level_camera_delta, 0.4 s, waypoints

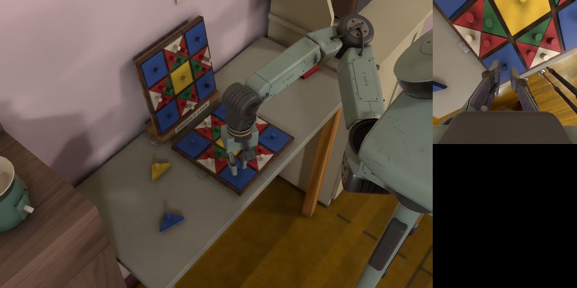R 46 1069 803, -1 100 0, 95 0 31, 19. Base. Camera 1133, -1 77 63, 100 1 0

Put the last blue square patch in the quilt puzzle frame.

R538419527500500500548 B500500500
